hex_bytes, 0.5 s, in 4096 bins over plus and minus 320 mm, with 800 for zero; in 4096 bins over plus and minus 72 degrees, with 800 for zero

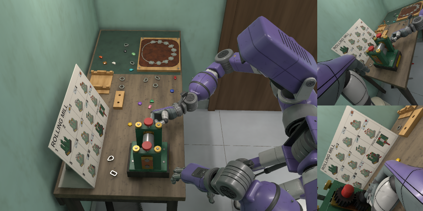R -34 1002 774, -39 0 -92, -89 25 37, 0, tips 21 43 80, 18 45 123, 6 43 75, -10 40 66. L 104 822 412, 0 100 0, 75 0 -66, 96, tips 15 12 123, 21 -106 124, 4 -106 125, -13 -107 122. Base. Camera 1095, 0 74 67, 100 1 0

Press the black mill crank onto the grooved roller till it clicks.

820842745800800800FFF8008008007FA81D80B800800800800800800800800800800800800000800800800800800800800800800800800800800804805
